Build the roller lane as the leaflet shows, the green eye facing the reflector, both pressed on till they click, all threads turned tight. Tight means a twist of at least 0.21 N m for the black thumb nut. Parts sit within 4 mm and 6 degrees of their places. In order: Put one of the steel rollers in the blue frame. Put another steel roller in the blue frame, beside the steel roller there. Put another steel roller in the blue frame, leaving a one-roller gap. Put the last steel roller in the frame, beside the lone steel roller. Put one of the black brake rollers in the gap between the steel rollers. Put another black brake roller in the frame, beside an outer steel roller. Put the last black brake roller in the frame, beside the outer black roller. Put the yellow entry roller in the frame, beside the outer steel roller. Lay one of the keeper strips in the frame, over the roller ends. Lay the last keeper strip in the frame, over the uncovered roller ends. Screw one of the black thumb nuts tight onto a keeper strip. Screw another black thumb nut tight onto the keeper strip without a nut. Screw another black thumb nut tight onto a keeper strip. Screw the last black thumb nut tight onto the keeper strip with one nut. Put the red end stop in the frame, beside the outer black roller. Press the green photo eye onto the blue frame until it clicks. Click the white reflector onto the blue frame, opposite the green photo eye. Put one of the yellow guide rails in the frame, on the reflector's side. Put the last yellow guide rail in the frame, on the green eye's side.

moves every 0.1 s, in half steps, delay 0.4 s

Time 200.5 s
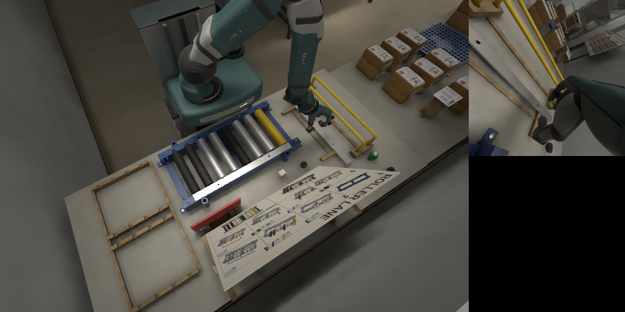C564 R579701378514593466593500537024t516520606i516574608m506543574e530565384

R500532521
R501522508
hold
hold
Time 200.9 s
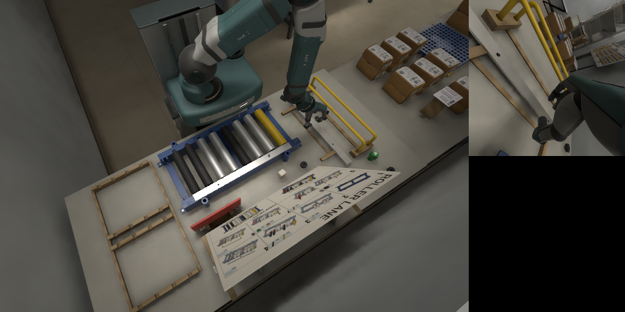C564 R580710388517593467588500547024t516520606i516574608m506543574e537573389

hold
hold
R511512507500498500500
R521522512
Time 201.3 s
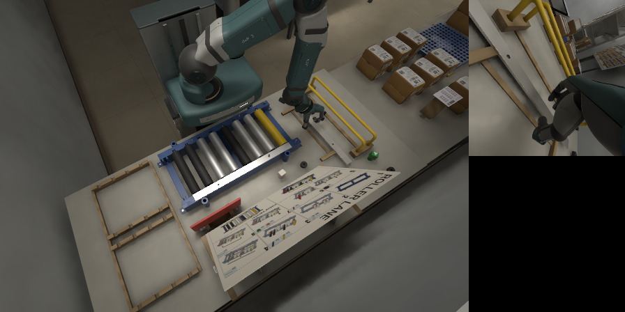C564 R580714390518593467588500548024t516520606i516574608m506543574e539576390

R527530519502498499500
R527532519502498499500
R517528513
R508522506
